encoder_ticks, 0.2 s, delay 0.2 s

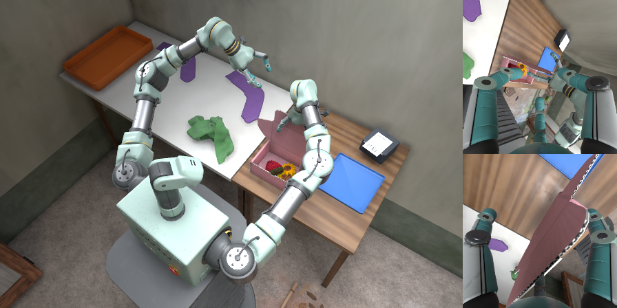R joints 97 6 -85 54 -132 115 6, 643 -42 236, 14 0 -99, -99 -6 -14, 142, tips 0 -82 147, 71 41 147, -71 41 147. L joints 108 36 -75 75 -104 97 -14, 619 148 424, 35 -50 -79, 78 -31 54, 66, tips 0 41 147, 35 -21 147, -35 -21 147. Torso joints 357. Base. Camera -208 -428 1345, 43 38 -81, 64 -77 -2
3155,2115,1084,2659,549,3355,2117,142,0,-82,147,71,41,147,-71,41,147,3272,2462,1195,2899,869,3156,1892,66,0,41,147,35,-21,147,-35,-21,147,357,0,0,2048

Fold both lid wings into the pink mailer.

3124,2105,1092,2683,537,3321,2168,142,0,-82,147,71,41,147,-71,41,147,3272,2461,1195,2898,869,3155,1893,66,0,41,147,35,-21,147,-35,-21,147,357,0,0,2048
